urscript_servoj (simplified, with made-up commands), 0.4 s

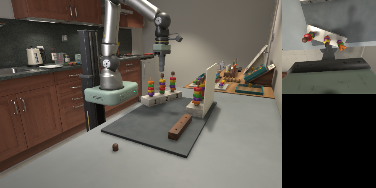R joints -15 3 -25 120 2 57 -9, 416 -62 181, 0 0 -100, -3 -100 0, 0. Torso joints 501. Base. Camera 761 -892 314, -47 84 -28, 87 49 -2
servoj([-0.2608, 0.0598, -0.4383, 2.0928, 0.0297, 0.9963, -0.1653])
rq_move(255)
set_torso([0.501])
set_base([0.000, 0.000, 0.0000])

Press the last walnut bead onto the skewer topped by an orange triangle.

servoj([-0.1089, 0.1423, -0.5255, 1.9858, 0.0817, 1.0356, -0.4263])
rq_move(190)
